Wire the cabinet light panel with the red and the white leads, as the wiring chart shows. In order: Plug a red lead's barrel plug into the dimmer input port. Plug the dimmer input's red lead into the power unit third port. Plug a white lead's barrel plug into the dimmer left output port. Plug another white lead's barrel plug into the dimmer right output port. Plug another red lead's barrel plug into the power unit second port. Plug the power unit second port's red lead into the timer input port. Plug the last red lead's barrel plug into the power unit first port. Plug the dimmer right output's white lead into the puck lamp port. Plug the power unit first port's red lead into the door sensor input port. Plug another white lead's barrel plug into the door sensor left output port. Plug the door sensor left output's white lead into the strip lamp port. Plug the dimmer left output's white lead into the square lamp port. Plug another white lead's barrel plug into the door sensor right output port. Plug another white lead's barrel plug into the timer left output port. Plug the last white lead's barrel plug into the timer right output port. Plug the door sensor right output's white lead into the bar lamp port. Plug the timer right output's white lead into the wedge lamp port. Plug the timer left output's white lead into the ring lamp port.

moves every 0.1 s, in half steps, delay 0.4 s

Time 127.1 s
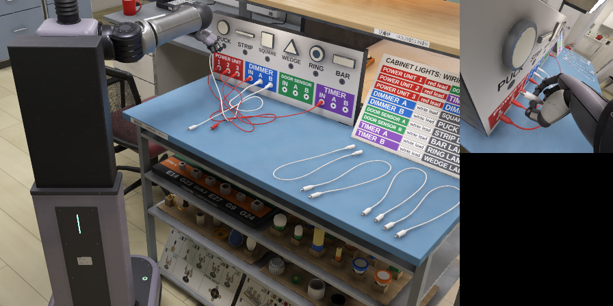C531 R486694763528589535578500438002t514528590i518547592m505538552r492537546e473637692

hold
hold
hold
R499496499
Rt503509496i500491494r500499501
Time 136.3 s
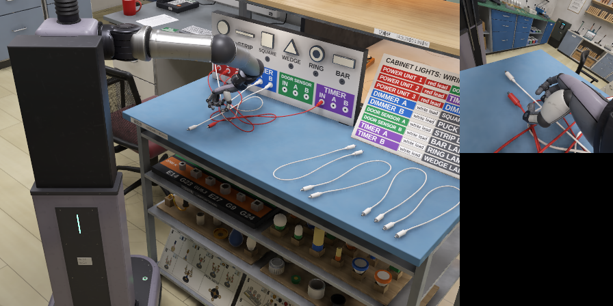C531 R488721687479589459411500545012t514522591i514557591m505537563r492534556e492645640

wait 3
R496502493500510500500
R492508486500520500500
R490514477500532500500
R487520474500538500500
R486526470500542500500
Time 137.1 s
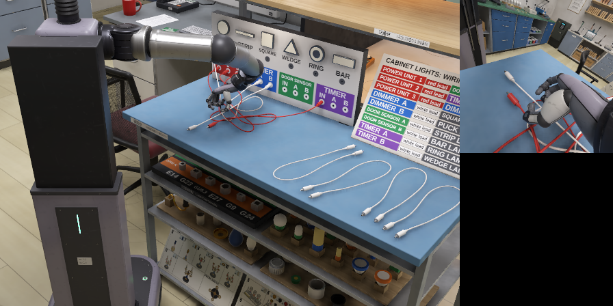C531 R488721687480589459411500545012t514522591i514557591m505537563r492534556e492645640

R486532473500540500500
R487538477500528500500
R489540483
R493534490
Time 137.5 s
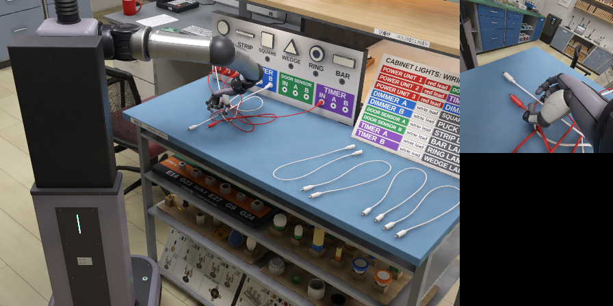C531 R487723684474589463418500558012t514522591i514557591m505537563r492534556e491645635

R496524496t500504500i500496500
Rt500505500i500495500
R497504500
Ri500495500
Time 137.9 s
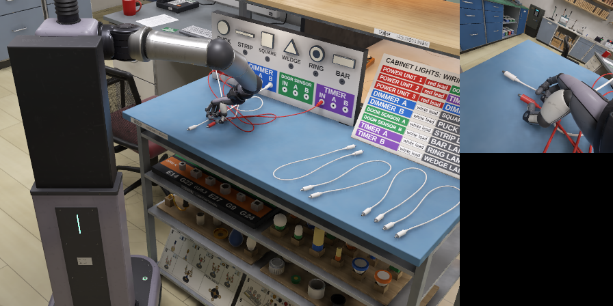C531 R485729680467589468430500571012t514522591i514557591m505537563r492534556e490645629

Ri500495500
Rt500501500i501495500
Rt500502500
Rt501502498i501496497m500500499
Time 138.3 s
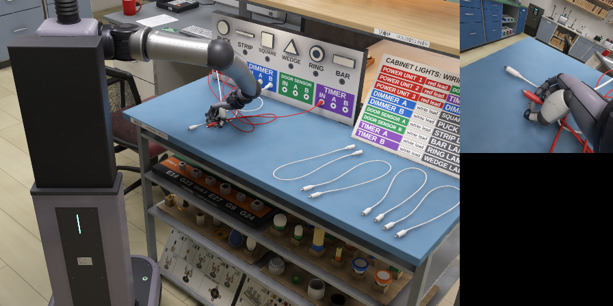C531 R485732679467589468430500571007t514526591i515553592m505537563r492534556e490645631

Rt501511494i502489493m500500497r500500498
Rt503519488i504481486
Ri504482488m500500497r500500497
R500488503t502514493i503486492m500500497
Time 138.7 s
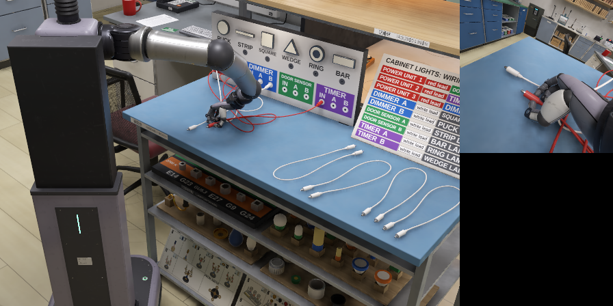C531 R485732679467589468430500571004t515527591i515549592m505537563r492534556e490645631

R504476504t501509496i502490495r500500498
R511460512500496500500i502491496m500500497r500500498
R518450516500488500500t501509496r500500498
R525450521500472497500m500500497r500500498
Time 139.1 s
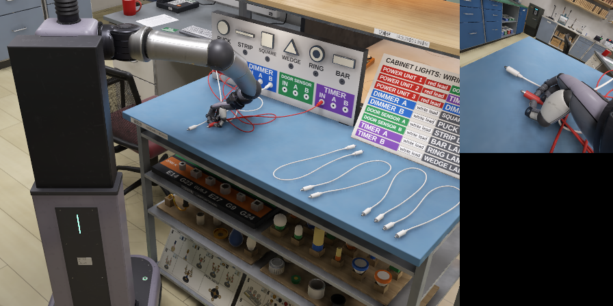C531 R485732679467589468430500571001t515529589i516547590m505537560r492534554e490645631

R527456524500456494500
R530462527500440489500t501510496i498490494m500500498r500500498
R534466528504430483500
R534470528505426479500t502511495i498489494m500501498r500501498
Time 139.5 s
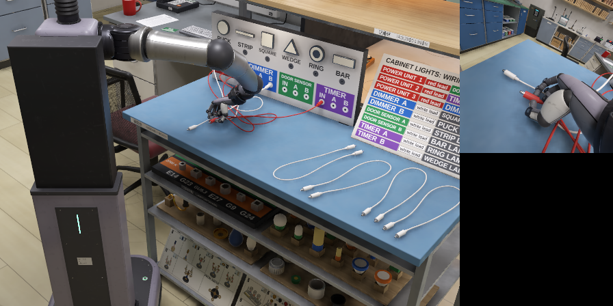C531 R486727681468589468428500570001t515528590i518547592m505537556r492534551e490645630

R536474527507424478500t504514493i496489493
R534476525508424479500t504516492i497487492
R537480526511424479500t504512495i502488493r500501499
R539484524512424484500t503510495i502489493
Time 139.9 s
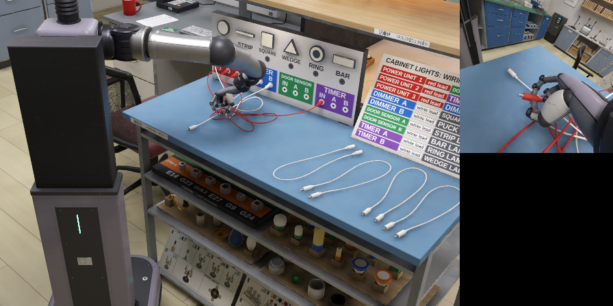C531 R492721684483591461411503546000t513529590i522545591m505537554r492534549e491645637

R540486523513424485500
R539488521513424488500i502489494r500501499
R542488521513422491500t502511495
R542490521510422493500
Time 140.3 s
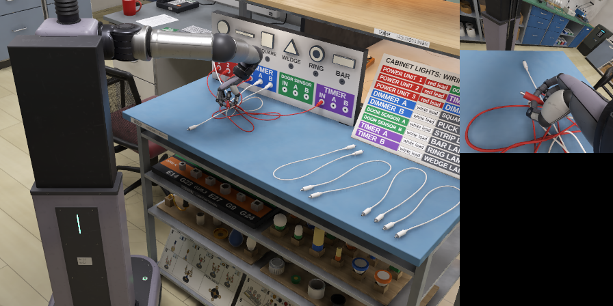C531 R499717689510593465401513506001t513529590i515547592m505538553r492535548e492645644

R543492523507422496500
R543494523504422499500
R544494524501422501500
R547496525496422501500
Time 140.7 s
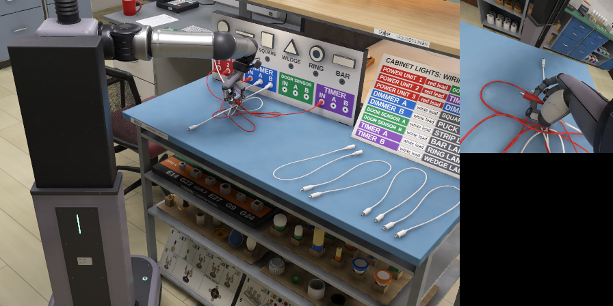C531 R507715693529594481409522465002t513528590i517547592m505538553r492536547e492645647

R547498525491422502500
R546498526487422501500
R546498526485422498500t504512494i500488492
R546500526480422494500t504511495i500489493
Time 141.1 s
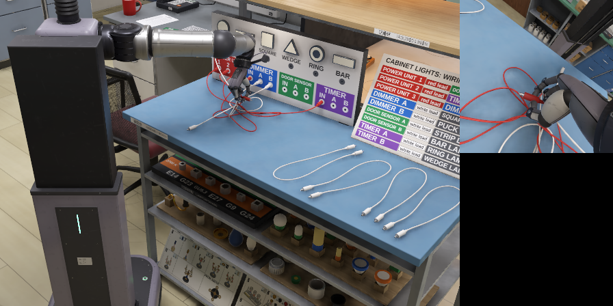C531 R514714697535594499433524430002t513528590i518547592m505538553r492536546e492645651

R546502526481424491500t504513494i500487492
R543502526478426488500t503511495i501489493
R543502526478426485500t503513493i503487492
R540504526478426482500t503515492i502485490
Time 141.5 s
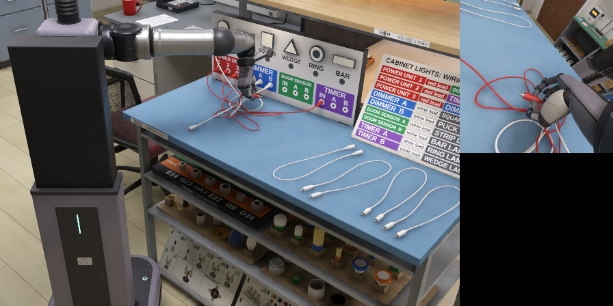C531 R522714702532594508469519407002t513528590i518547592m505538553r492536546e491645656

R540506526481426479500t503517490i502483488
R539506524484426477500t504519489i504482487
R539508524487426477500t503517491i503484489
R536508521489432480500t503515493i503486491
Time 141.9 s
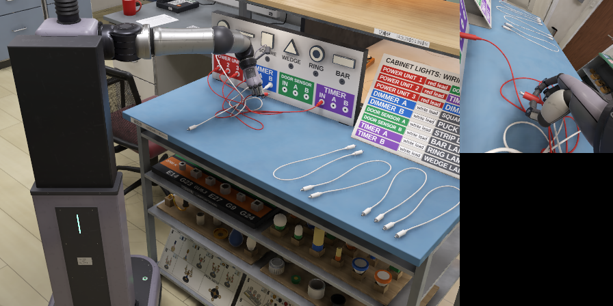C531 R530715706533594511511507401002t514528590i517547592m505538553r492536546e490645660

R532508520494438484500t503517491i503484489
R528508518498450489500t504519489i504482487
R525508518499462493500i504483488
R519508515499478496500t503514493i503487491m500500499
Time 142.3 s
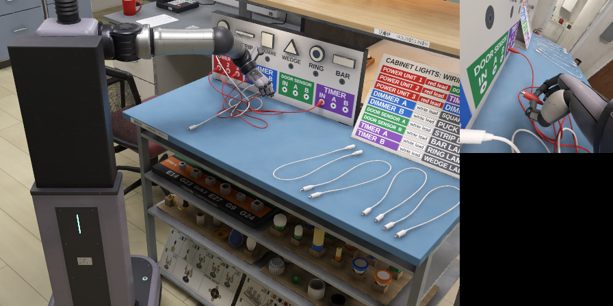C531 R537716710539591517551494414001t514528590i516546592m505538553r492536546e491645658

R515506513t502511495i502490494
R508504509
hold
R501500501
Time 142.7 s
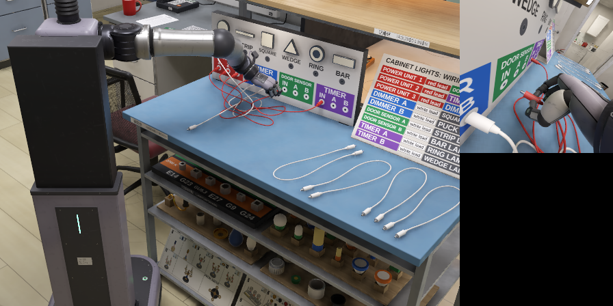C531 R542718714539589526574487434001t515528590i515546592m505538553r492536546e491646655

hold
hold
hold
hold
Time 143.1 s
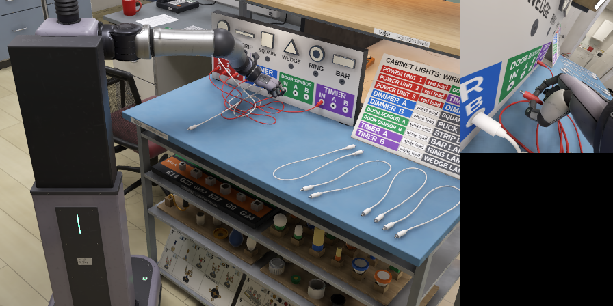C531 R544719716538588527577486438002t515528590i517547592m505538552r492536546e491646656

R504500510503506497500
R511502517504514496500
R513502520
R512500519
R509498513503502497500
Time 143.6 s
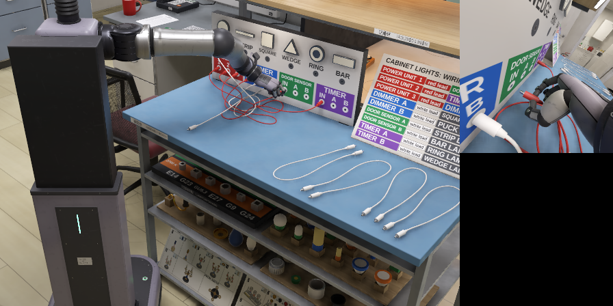C531 R545719716538588527577486438002t515528590i517547592m505538552r492536546e491646656

R507496510
R505496509504500496500
R502494509506498495500
Rt502512495i501488492m500500501
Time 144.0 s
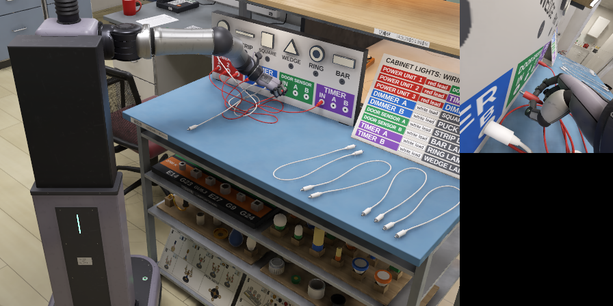C531 R547720719541587526573486433002t515528590i517547592m505538552r492536546e490647662

Rt503514493i502486490
Rt503516492i502484489
Rt504518490i504482487
Rt504520488i504481486
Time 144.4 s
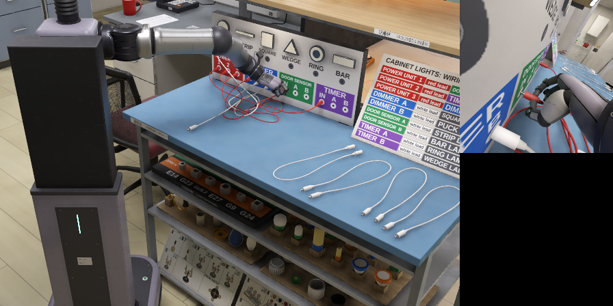C531 R548719720543586528572486432002t514528590i517547592m505538552r492536546e489647663

Rt505522487i505480484
R498498504503500497500
R500498508506498495500
R502498511509498492500
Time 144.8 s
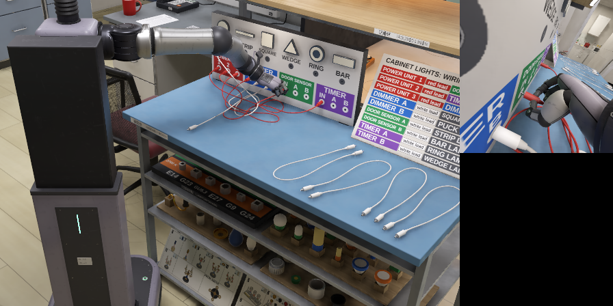C531 R548719720544585529573486433001t514529590i516547592m505538552r492536546e489647663

R505498514510496491500
R505496517510494491500
R505496520
R505498523
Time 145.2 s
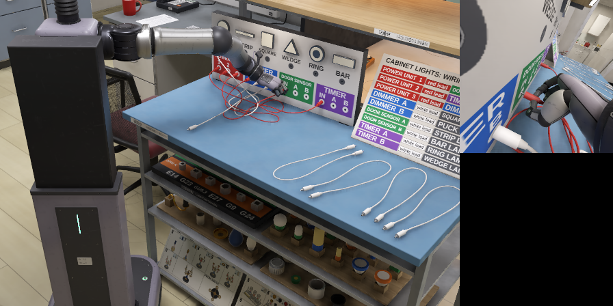C531 R548719721544584530573486433001t513529590i515547592m505538553r492536546e489647663

R506498524
R506498527
R503498521
hold
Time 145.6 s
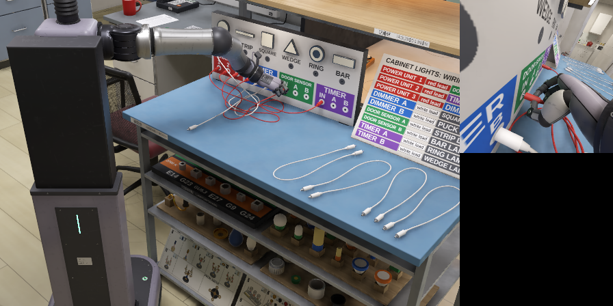C531 R549719721548580535573486433001t512529590i515547592m505538553r492536546e489647663

R499498514
R498498510
R495498507
R494498503
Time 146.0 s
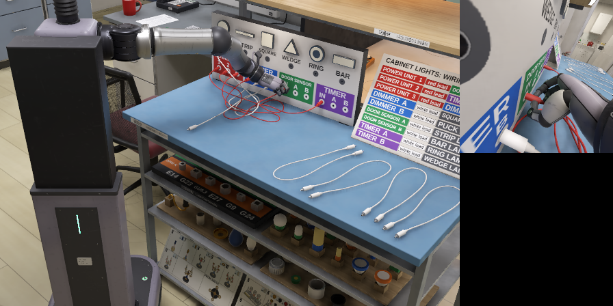C531 R550719722548580536573486433001t511529590i515547592m505538553r492536546e489647664

R493498501
R494498503
R496498504500500500500
hold
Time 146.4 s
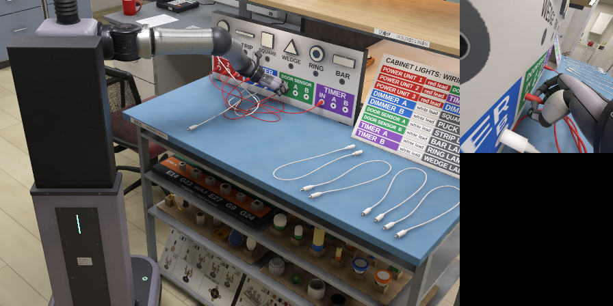C531 R550719723548580536573486434001t511529590i515547592m505538553r492536546e489647664

hold
R497498500
hold
hold
hold
